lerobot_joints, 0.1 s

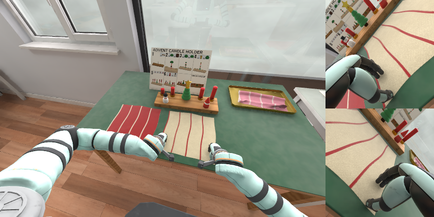R joints 27 32 -45 120 36 -105 91, 431 -114 13, 3 0 -100, 100 1 3, 38, tips 12 14 105, 18 64 106, 3 64 106. L joints 51 47 -72 122 44 -99 118, 429 117 14, 3 0 -100, -100 0 -3, 38, tips 12 -14 104, 18 -65 105, 4 -65 105. Torso joints 223. Base. Head 15 38. Camera 154 23 587, 66 20 -72, 26 -97 -4
{"right_j1.pos": 27.1, "right_j2.pos": 31.8, "right_j3.pos": -44.5, "right_j4.pos": 120.4, "right_j5.pos": 35.9, "right_j6.pos": -104.7, "right_j7.pos": 91.3, "right_grip.pos": 47, "right_thumb_x.pos": 12.4, "right_thumb_y.pos": 13.6, "right_thumb_z.pos": 104.6, "right_index_x.pos": 17.6, "right_index_y.pos": 64.4, "right_index_z.pos": 105.7, "right_middle_x.pos": 3.4, "right_middle_y.pos": 64.4, "right_middle_z.pos": 105.6, "left_j1.pos": 50.7, "left_j2.pos": 47.1, "left_j3.pos": -72.0, "left_j4.pos": 121.9, "left_j5.pos": 44.2, "left_j6.pos": -99.3, "left_j7.pos": 118.2, "left_grip.pos": 47, "left_thumb_x.pos": 12.3, "left_thumb_y.pos": -14.5, "left_thumb_z.pos": 104.3, "left_index_x.pos": 18.1, "left_index_y.pos": -64.6, "left_index_z.pos": 104.9, "left_middle_x.pos": 3.7, "left_middle_y.pos": -64.8, "left_middle_z.pos": 105.0, "t1.pos": 222.9, "forward.pos": 0.0, "left.pos": 0.0, "turn_left.pos": 0.0, "pan.pos": 15.1, "tilt.pos": 37.9}

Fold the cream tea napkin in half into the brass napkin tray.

{"right_j1.pos": 27.0, "right_j2.pos": 31.9, "right_j3.pos": -44.7, "right_j4.pos": 120.0, "right_j5.pos": 35.5, "right_j6.pos": -103.9, "right_j7.pos": 91.2, "right_grip.pos": 47, "right_thumb_x.pos": 12.5, "right_thumb_y.pos": 13.5, "right_thumb_z.pos": 104.6, "right_index_x.pos": 17.5, "right_index_y.pos": 64.5, "right_index_z.pos": 105.7, "right_middle_x.pos": 3.4, "right_middle_y.pos": 64.4, "right_middle_z.pos": 105.5, "left_j1.pos": 50.5, "left_j2.pos": 47.0, "left_j3.pos": -72.1, "left_j4.pos": 121.5, "left_j5.pos": 43.7, "left_j6.pos": -98.8, "left_j7.pos": 118.1, "left_grip.pos": 46, "left_thumb_x.pos": 12.5, "left_thumb_y.pos": -15.0, "left_thumb_z.pos": 104.3, "left_index_x.pos": 18.1, "left_index_y.pos": -64.7, "left_index_z.pos": 104.9, "left_middle_x.pos": 3.7, "left_middle_y.pos": -64.2, "left_middle_z.pos": 105.0, "t1.pos": 222.8, "forward.pos": -0.2, "left.pos": 0.2, "turn_left.pos": 0.0, "pan.pos": 15.2, "tilt.pos": 37.9}
